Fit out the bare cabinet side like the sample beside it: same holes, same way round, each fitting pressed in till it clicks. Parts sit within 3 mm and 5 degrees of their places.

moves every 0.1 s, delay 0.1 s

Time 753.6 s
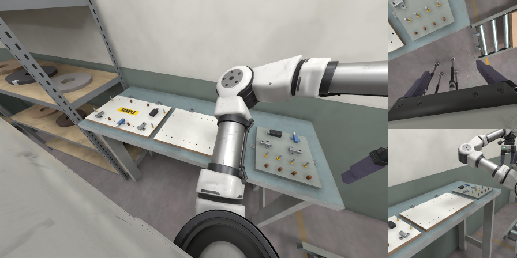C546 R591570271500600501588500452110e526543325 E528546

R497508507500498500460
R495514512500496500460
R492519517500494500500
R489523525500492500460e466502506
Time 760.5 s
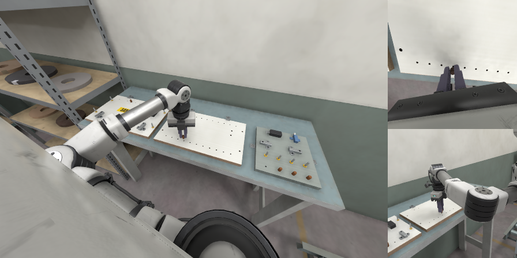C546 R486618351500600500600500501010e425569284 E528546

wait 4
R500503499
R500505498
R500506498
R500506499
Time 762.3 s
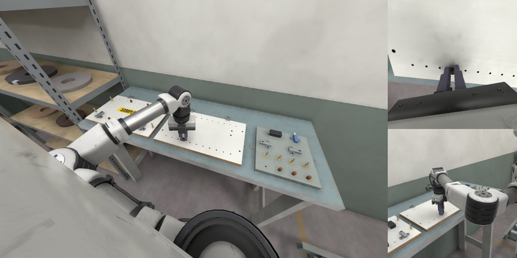C545 R486623351500600500600500501010e425571284 E528546

R500517500500500500500
R500517500
hold
hold
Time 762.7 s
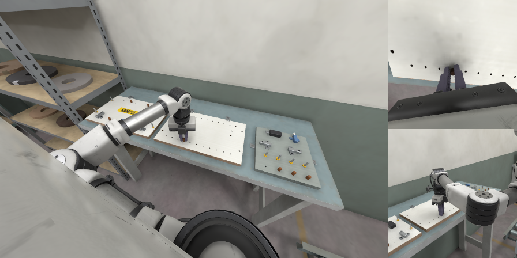C545 R486624351500600501600500500011e425572284 E528546

hold
R500509500
R500504500
R500501500
R500498500
hold
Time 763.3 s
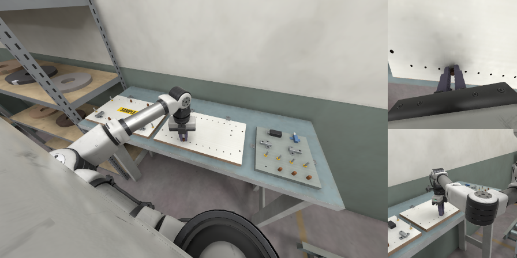C546 R486624350500600500600500501010e425572284 E528546

hold
R500498500500500500515
hold
hold
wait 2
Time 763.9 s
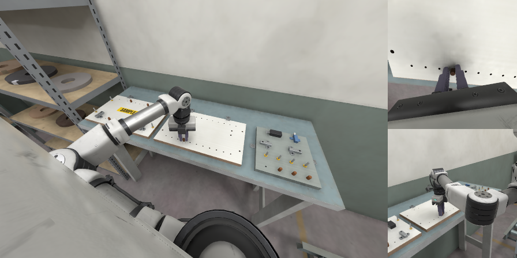C546 R486623350500600500600500501023e425572284 E528546

hold
R500497500
R500490500
R503482499
R508477497
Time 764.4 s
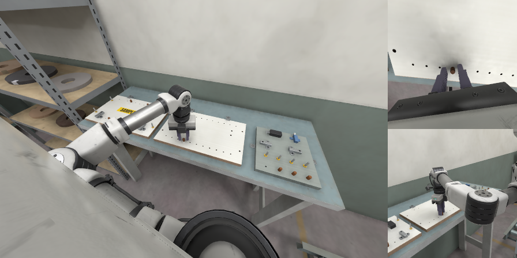C546 R486621350500600500600500501025e425570284 E528546

R517480493
R528489488
R539497484
R548500481
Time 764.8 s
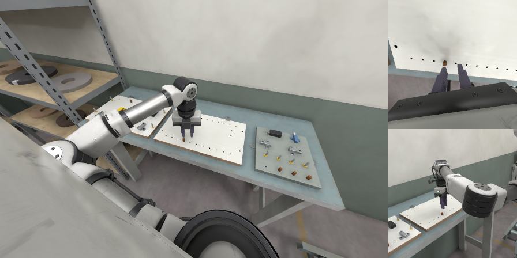C546 R493614347500600500600500501025e427566287 E528546

R553500480
R554500479
R554500478
R554500478
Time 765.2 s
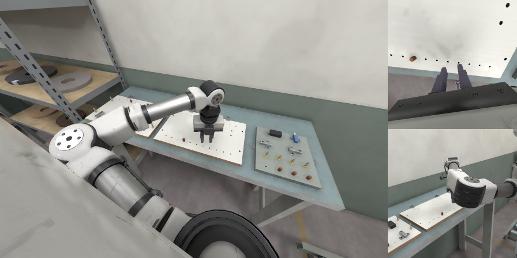C546 R514614339500600500600500501025e434563298 E528546

R555500478
R555500478
R554500478
R554500479
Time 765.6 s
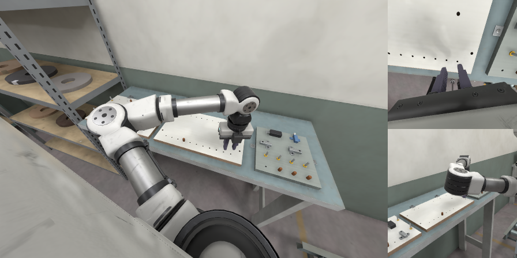C546 R538614329500600500600500501025e449559312 E528546

R554500479
R554500479
R553500479
R550500480
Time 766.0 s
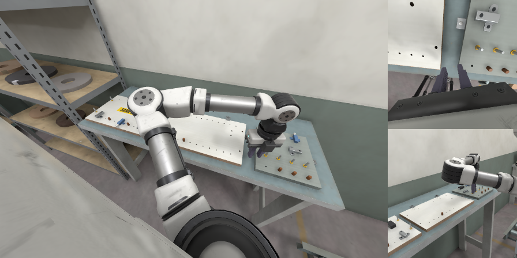C546 R560614320500600500600500501025e470555324 E528546

R543502483
R535506486
R525512490
R515517494
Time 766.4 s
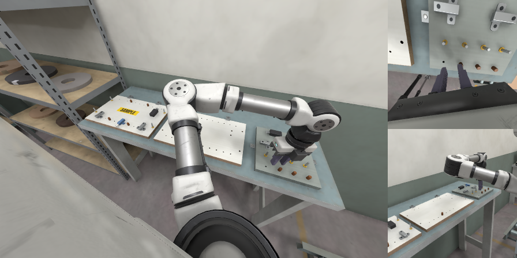C546 R579615313500600500600500501025e490553330 E528546

R507517497
R502514499
R500510500
R500506500
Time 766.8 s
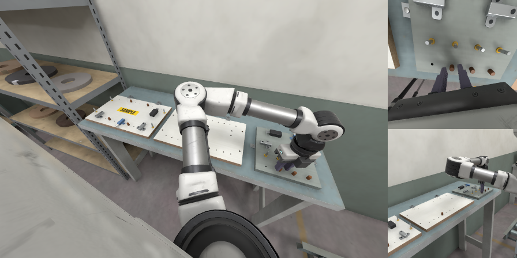C546 R583621311500600500600500501025e495556331 E528546

R500503500
hold
hold
hold
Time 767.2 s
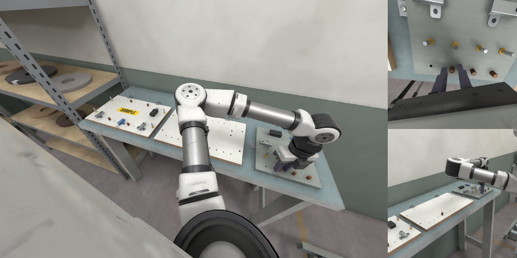C546 R583623311500600500600500500025e495557332 E528546

hold
hold
hold
R500500500500500500475
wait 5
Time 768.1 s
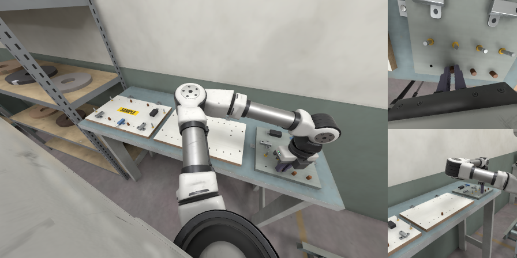C546 R583623311500600500600500500011e495557332 E528546

R500496500
R500489500
R498481502
R495473504
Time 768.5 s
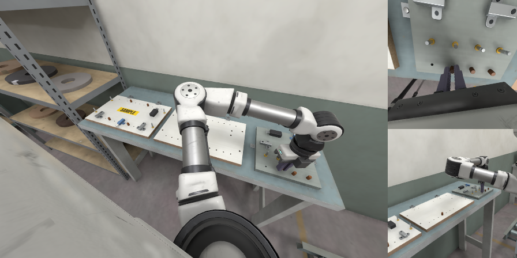C546 R583620311500600500600500500010e495556331 E528546

R490473511
R482482519
R473492527
R465497535
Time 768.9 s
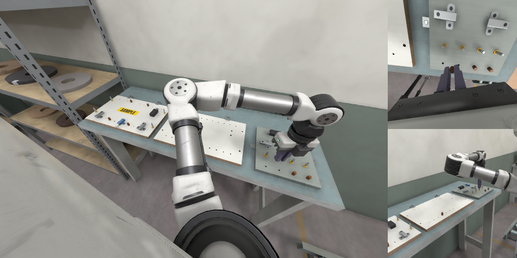C546 R577611317500600500600500500010e489552329 E528546

R460499539
R459500541
R459501541
R459501541
